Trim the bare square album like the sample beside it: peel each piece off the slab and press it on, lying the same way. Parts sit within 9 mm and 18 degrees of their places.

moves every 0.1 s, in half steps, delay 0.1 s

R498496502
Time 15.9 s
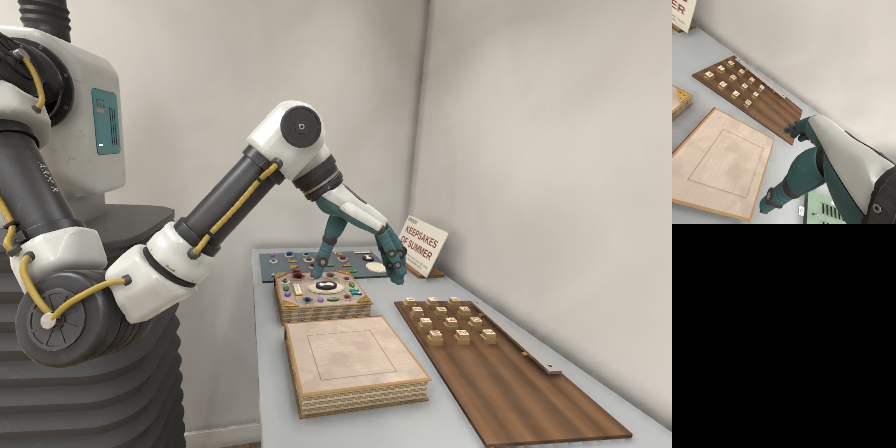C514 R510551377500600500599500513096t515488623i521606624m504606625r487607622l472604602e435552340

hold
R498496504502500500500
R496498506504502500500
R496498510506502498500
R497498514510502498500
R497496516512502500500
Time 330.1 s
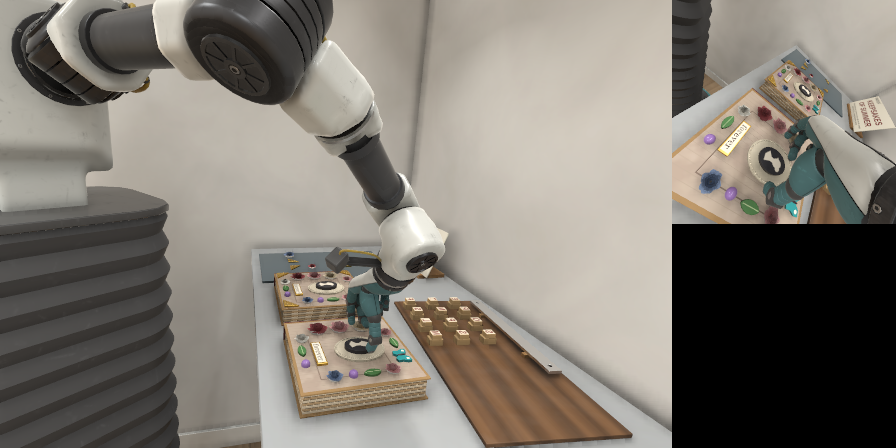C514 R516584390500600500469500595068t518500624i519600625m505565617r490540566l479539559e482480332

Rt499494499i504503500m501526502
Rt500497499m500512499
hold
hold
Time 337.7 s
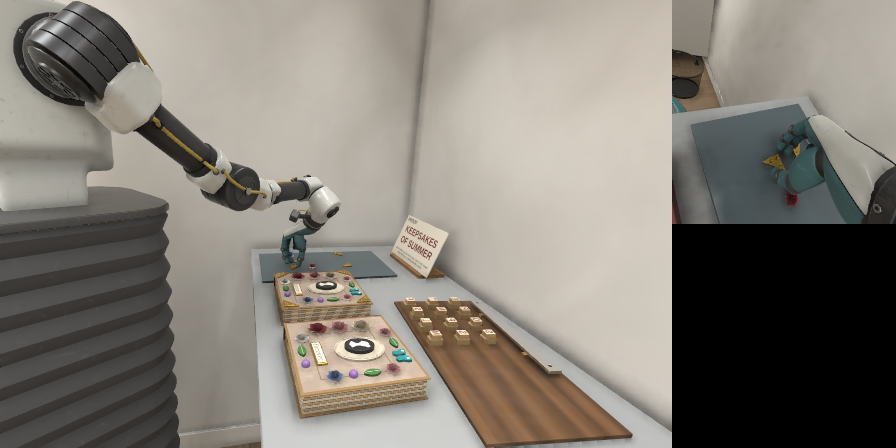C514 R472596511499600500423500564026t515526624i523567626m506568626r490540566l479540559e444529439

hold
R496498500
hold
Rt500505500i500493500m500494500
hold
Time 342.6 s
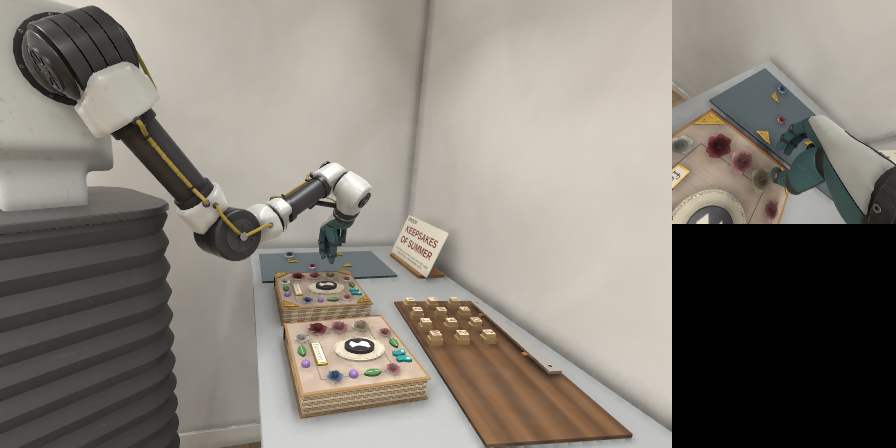C514 R499580482499600500466499594026t515526624i524568625m506568625r490541566l479539560e450547411

R444510560500530498500
R448518554500528498500
R467522537500520498500
R485526515
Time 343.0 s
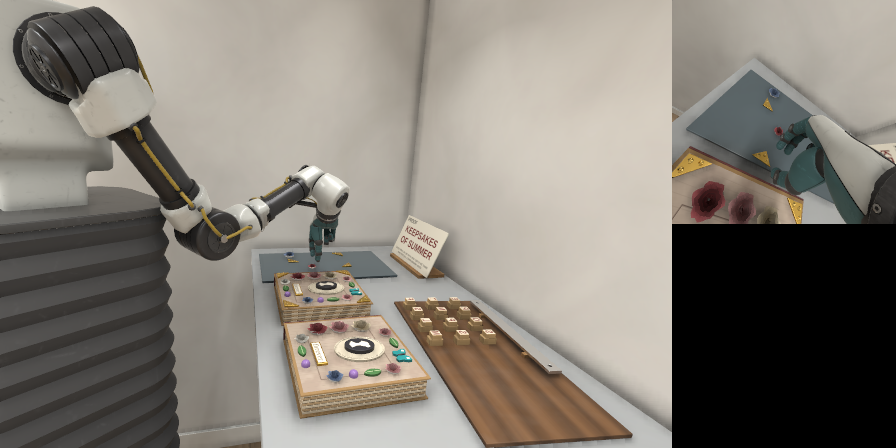C514 R489583492500600500484500599028t515526624i524568625m506568625r490541566l479539560e438549418

R494526502
R498522498500500500500
R498516500
R498506502
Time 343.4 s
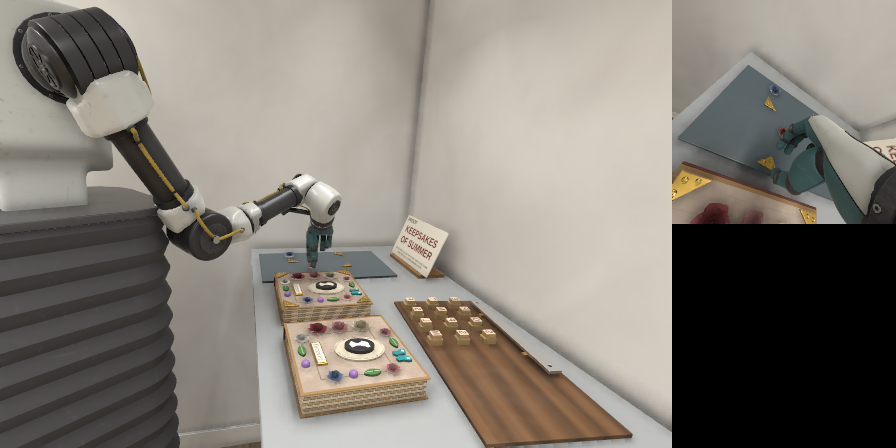C514 R488589494500600500488500599028t515526624i524568625m506568625r490541566l479539560e435549418

hold
hold
hold
R496508500
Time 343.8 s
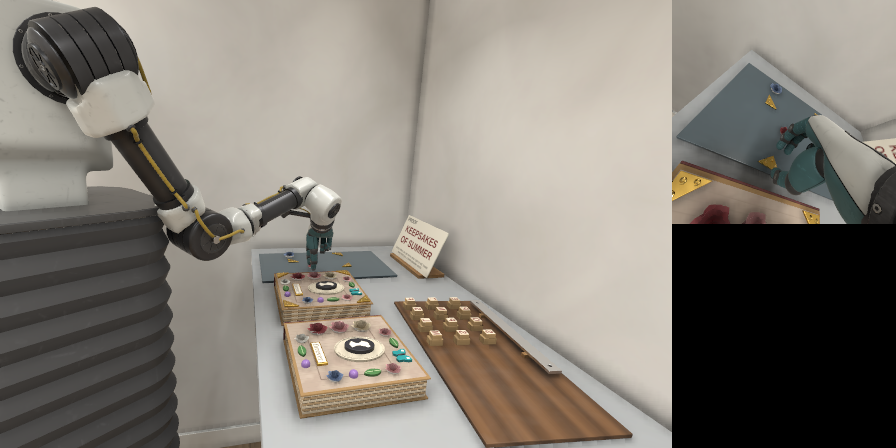C514 R488590495500600500488500599028t515526624i524568625m506568625r490541566l479539560e435549418

R496518502
R496526504
R498522504
R498518502
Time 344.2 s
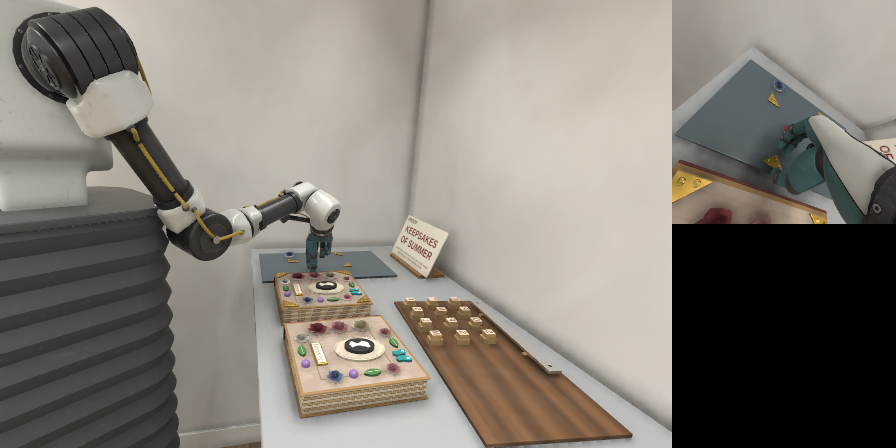C514 R488595495500600500488500599028t515526624i524568625m506568625r490541566l479539560e435549418

R498512500
hold
R498500498
hold
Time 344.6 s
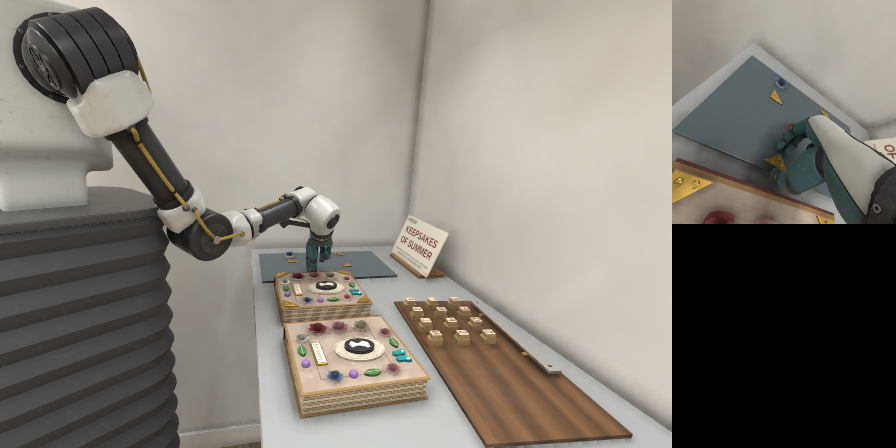C514 R488597495500600500488500599028t515526624i524568625m506568625r490541566l479539560e435549418

Rt500505500i500496500m500496500
hold
Ri500495500m500496500
Rt500504500i500495500m500496500
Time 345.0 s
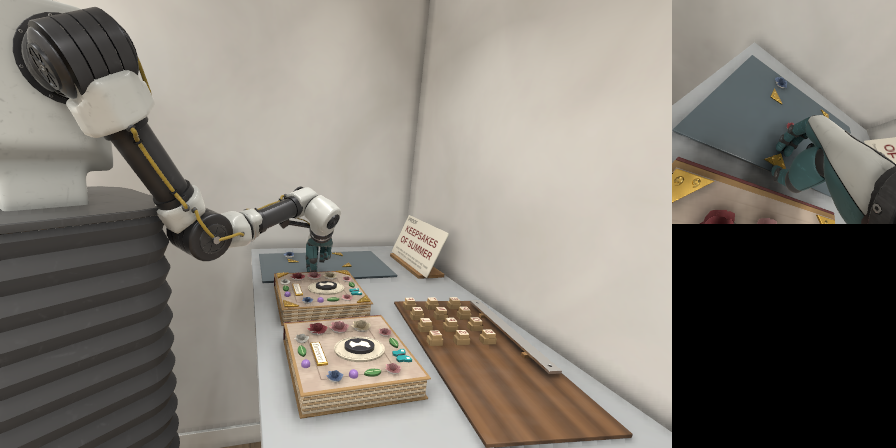C514 R488597495500600500488500599020t515530624i524565625m506565625r490541566l479539560e435549418

Rt500503500i500495500m500496500
Rt500499500i500495500m500496500
Ri500495500m500496500
Ri500495500m500496500
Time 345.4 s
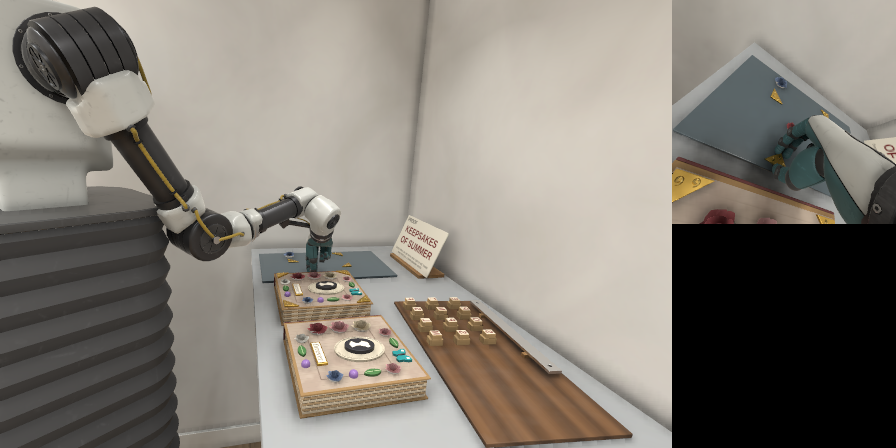C514 R488597495500600500488500599014t515531624i524560625m506560625r490541566l479539560e435549418

Ri500501500m500495500
Ri500502500m500495500
Rm500498500
Rt501505499i499495499m500499499r500500499l500500499
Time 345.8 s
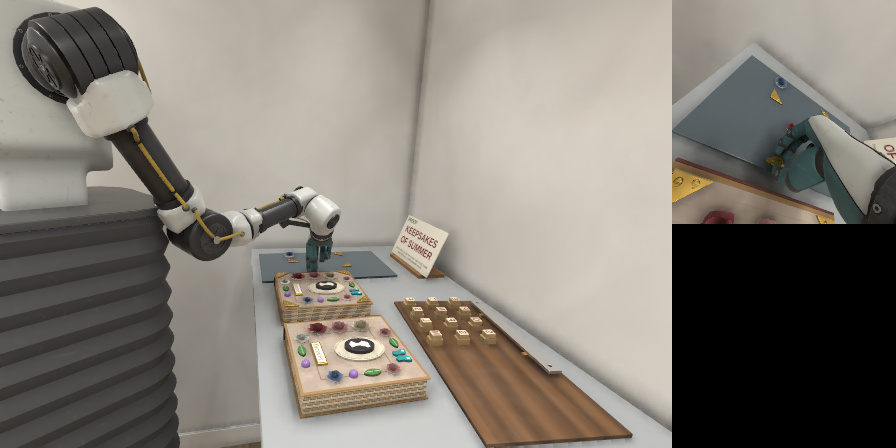C514 R488597495500600500488500599013t515530624i524559626m506556626r490541566l479539560e435549418

Rt501508498i499493498m500498498r500500497l500500497
hold
Rr500500497
Rt500504499m500496498r500500497l501501497
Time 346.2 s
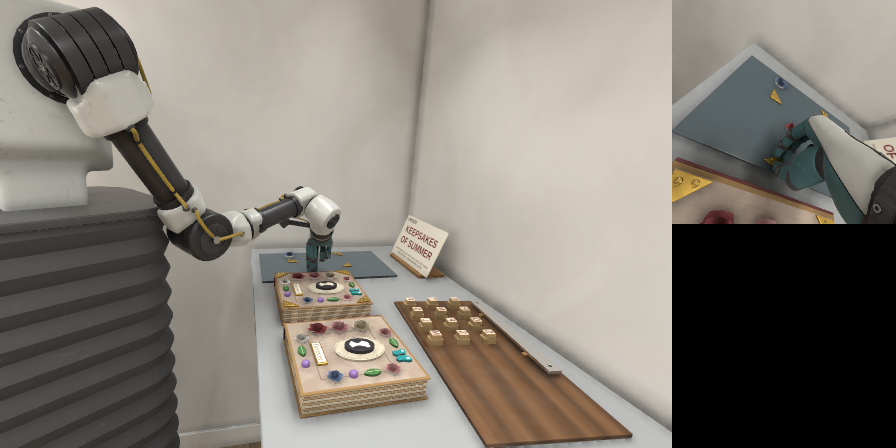C514 R488597495500600500488500599004t516536623i523554624m506557625r490541563l479539557e435549418

Rt500504499i499497499
Rt500505499m500495498r500500497
Rt500506498i499496499r500500497l500501498
Rt500507498
R496496500t501508497i499495498m499494497r499501498l500501498
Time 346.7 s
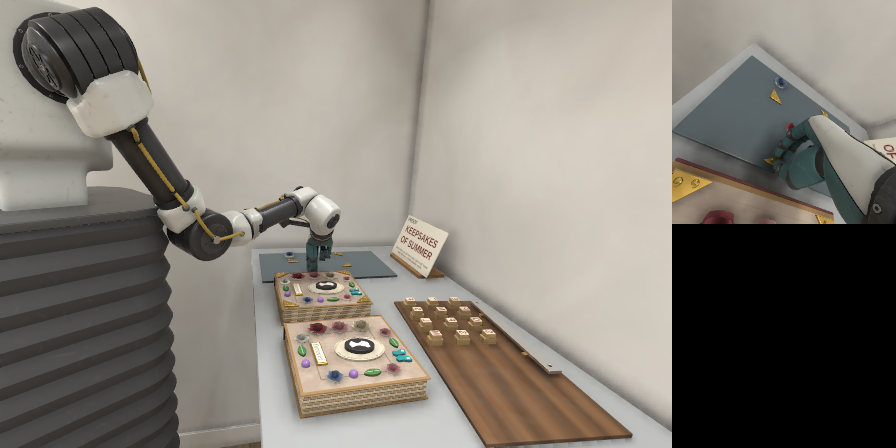C514 R488597495500600500488500599004t516537623i523554624m506557625r490541560l479540554e435549418

R496492500t501509497i499494498m499493497
R496486500t501510497l500501499
R498480500r500501498l500501499
R498466500t501506498i499497499m500496498
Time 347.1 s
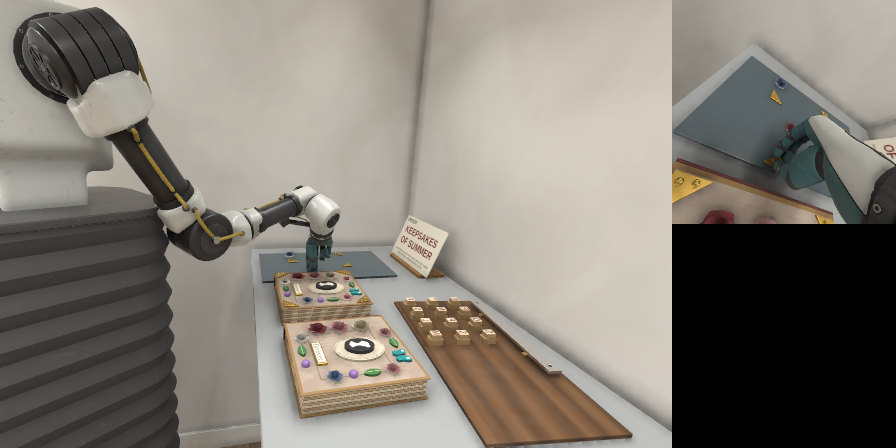C514 R488596495500600500488500599003t515537623i524553624m506555625r490541558l479541552e435549418

R500452498l500500499
R504446488500504500500r500501499
R513448469500508500500
R530456439500518500500
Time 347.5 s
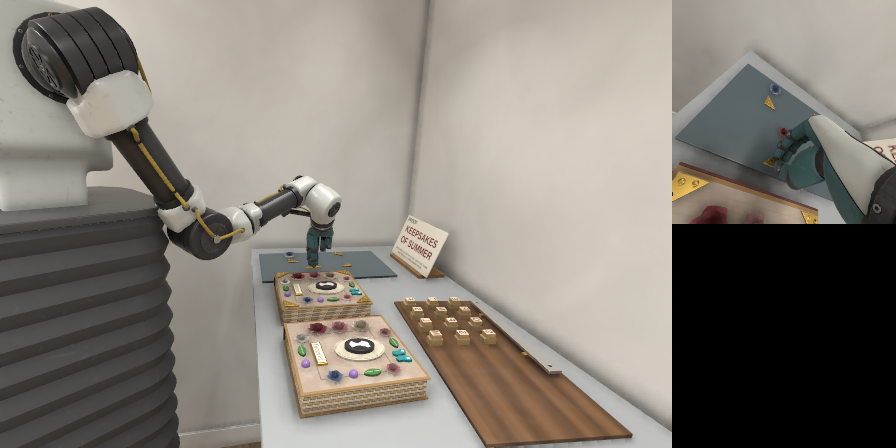C514 R488587494500600500490500599003t515537623i523553625m506555625r490543556l478542551e436550417

R544462410500526500500
R554474390500532502500t501507498
R557482384500534502500t501509497i499496498m500495497
R557490384500536500500t501507498m500496498
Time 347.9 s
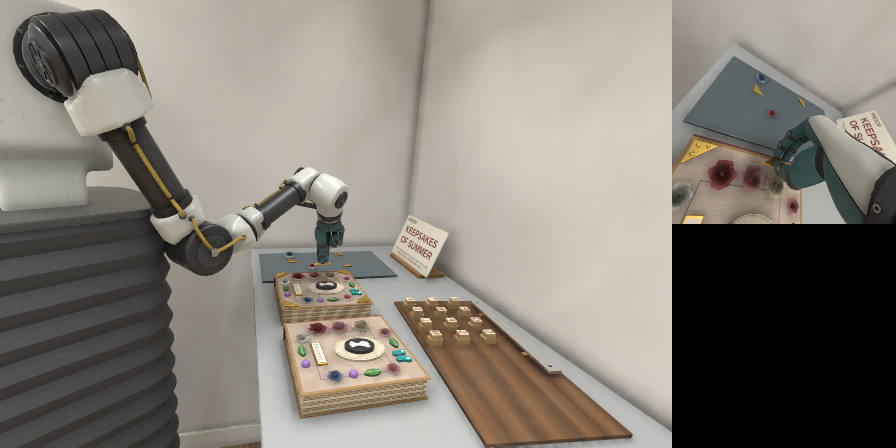C514 R496581478500600500505500600003t515537623i523553625m506555625r490543556l478542551e439554405

R558494386500534500500t501506498i499497499
R557496384498536500500
R559496382498536500500
R557498384500536500500
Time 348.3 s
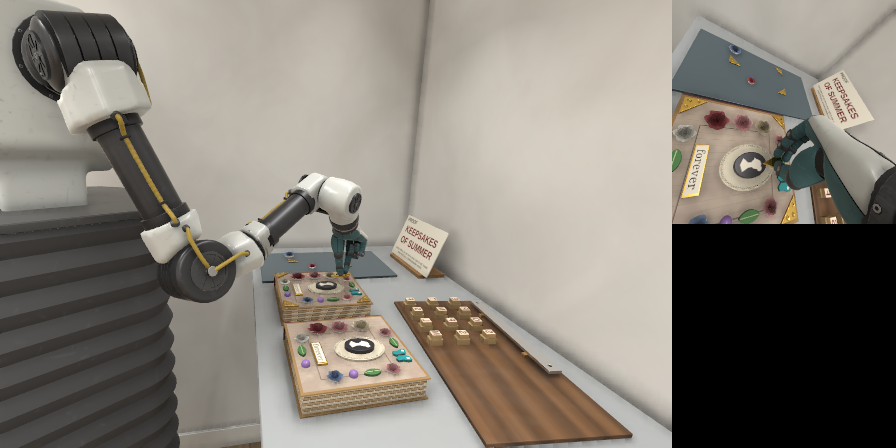C514 R509580454500600500530500595003t515537623i523553625m506555624r490543556l478542551e448555379

R558498386500534500500
R556498388500534500500
R552498398500530500500
R537500424500522500500
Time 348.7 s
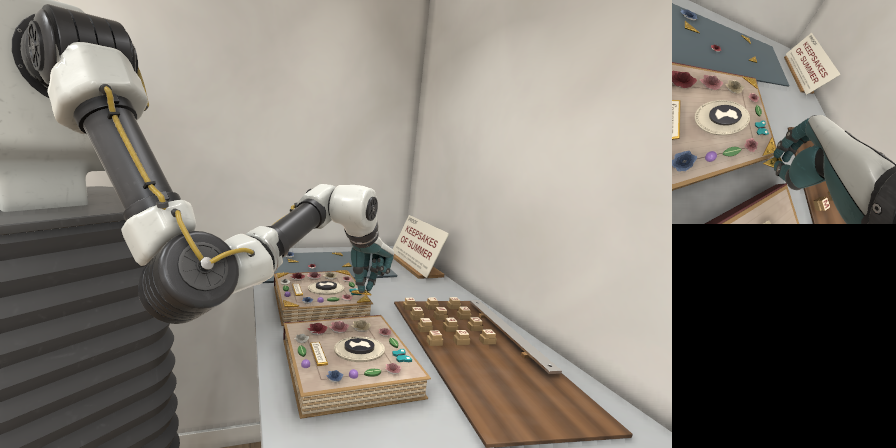C514 R521580431500600500552500585003t515537623i523553625m506555625r490543556l478542551e457544351

R522504455500514498500
R509508482498508498500
R504508496
R498506502
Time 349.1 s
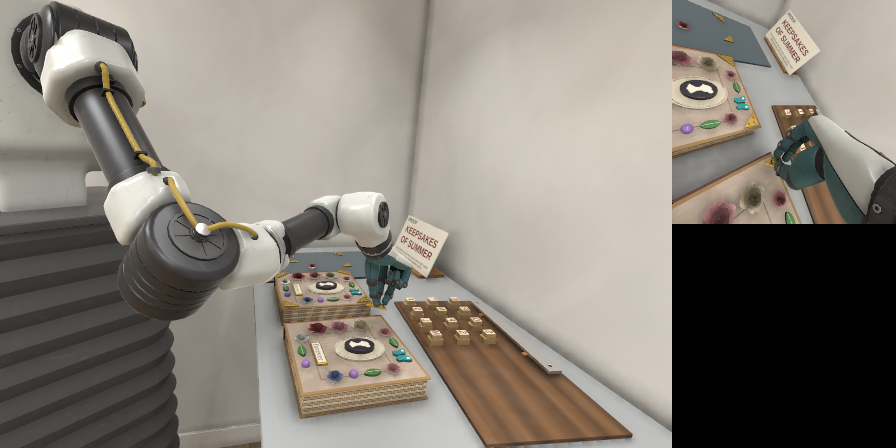C514 R527581419500600500562500579003t515537623i523553625m506555625r490543556l478542551e460535339

R498504502500500500500
hold
hold
R498498502
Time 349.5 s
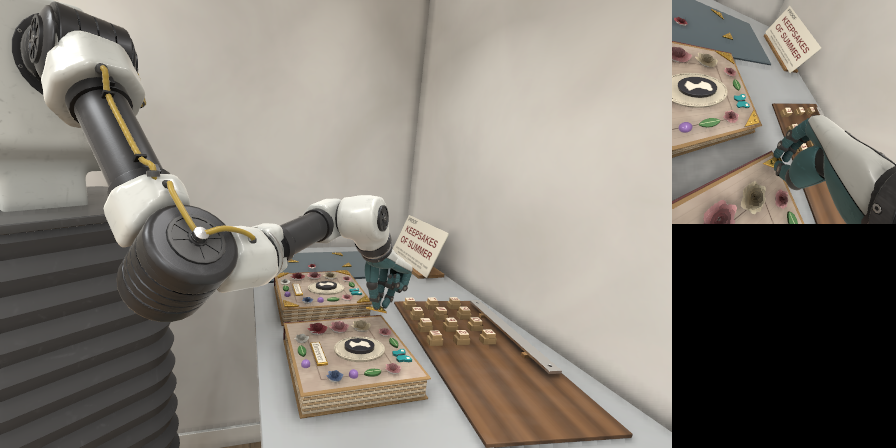C514 R527583419500600500562500578003t515537623i523553625m506555625r490543556l478542551e459536339

hold
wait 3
R500498502
hold
R500496502
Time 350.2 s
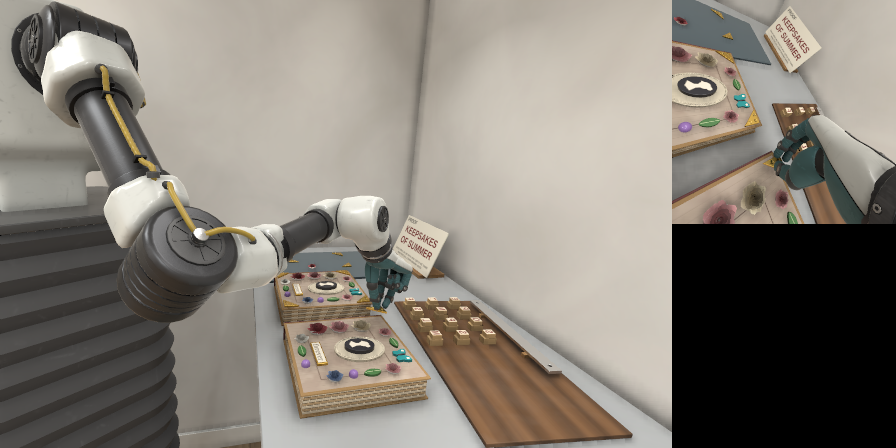C514 R527583419500600500562500578003t515537623i523553625m506555625r490543556l478542551e459536340

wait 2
R498498502
R500502504
R500512506500498500500
R502520506
